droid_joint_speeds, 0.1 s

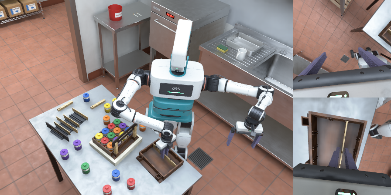R joints 92 19 -105 102 -91 75 37, 406 -37 34, 0 1 -100, -72 70 0, 20. L joints 116 66 -96 98 103 -106 32, 432 378 249, 0 0 -100, -1 -100 0, 128. Torso joints 397. Base. Camera 1325 -121 1406, -72 -4 -69, -9 100 4

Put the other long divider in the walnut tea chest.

[0.13, 0.05, 0.11, 0.07, 0.13, 0.12, -0.02, 0.84, 0.00, 0.01, 0.00, 0.02, 0.00, 0.00, 0.01, 0.00, 0.001, 0.000, 0.000, 0.00]
